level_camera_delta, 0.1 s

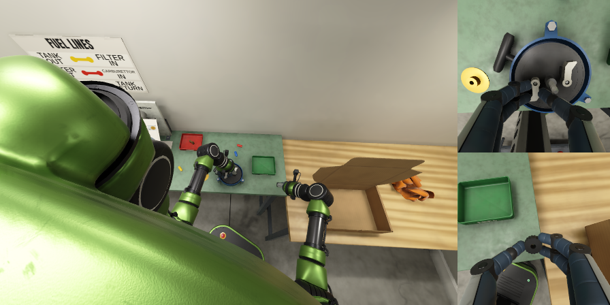R 292 880 296, 9 88 46, 99 -4 -11, 18, tips 0 -21 145, 12 15 146, -12 14 146. L -17 902 355, 0 100 0, 98 0 -18, 9, tips 0 15 145, 12 -11 146, -12 -11 146. Base. Head 33 61. Camera 954, 0 88 48, 100 0 0

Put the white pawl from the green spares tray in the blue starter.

R500500500500500500485t500510497i500491497m500490496 L499498500500500500504t500502500i500497500m500497500 B500500500
